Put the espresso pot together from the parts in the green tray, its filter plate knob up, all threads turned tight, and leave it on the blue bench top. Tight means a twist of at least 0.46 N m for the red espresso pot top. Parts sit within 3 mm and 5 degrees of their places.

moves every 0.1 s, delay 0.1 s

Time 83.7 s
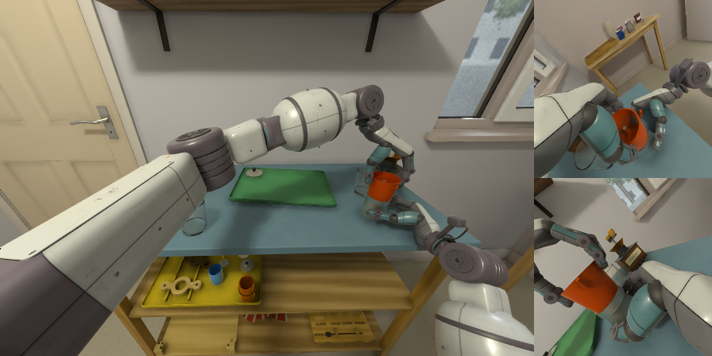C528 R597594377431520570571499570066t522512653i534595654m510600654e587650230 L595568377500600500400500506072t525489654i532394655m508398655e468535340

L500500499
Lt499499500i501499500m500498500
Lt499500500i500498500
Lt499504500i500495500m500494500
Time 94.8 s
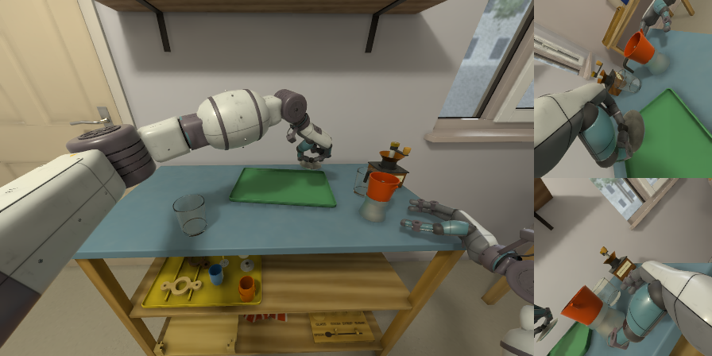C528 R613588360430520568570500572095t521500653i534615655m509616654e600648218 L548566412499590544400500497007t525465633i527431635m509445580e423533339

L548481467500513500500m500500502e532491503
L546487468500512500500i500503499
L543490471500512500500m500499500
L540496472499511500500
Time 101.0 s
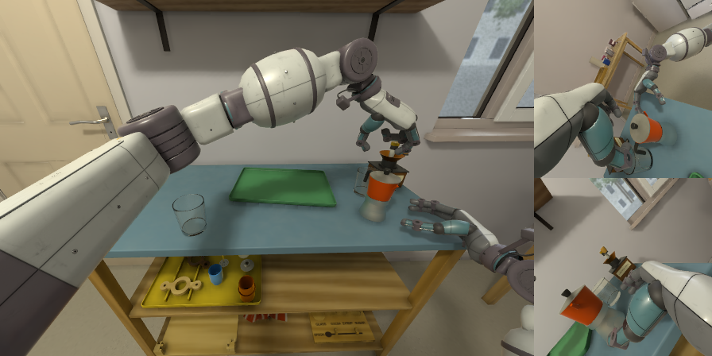C528 R613588360430520568570500572095t521500653i534615655m509616654e600648218 L584542374519591536409503541039t520482645i522401646m509446593e448525341

hold
Lt501500500
hold
hold
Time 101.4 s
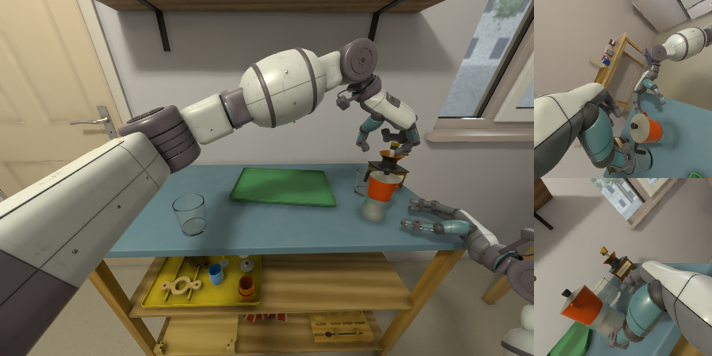C528 R613588360430520568570500572095t521500653i534615655m509616654e600648218 L584542374519591536409503541040t522483645i522401646m509446593e448525341

hold
hold
hold
hold
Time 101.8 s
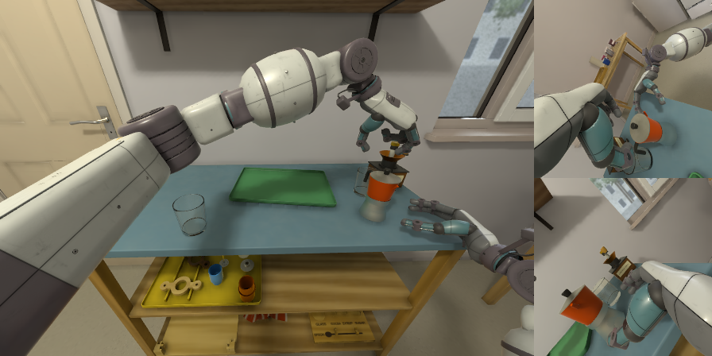C528 R613588360430520568570500572095t521500653i534615655m509616654e600648218 L584542374519591536409503541040t522483645i522401646m509446593e448525341

done
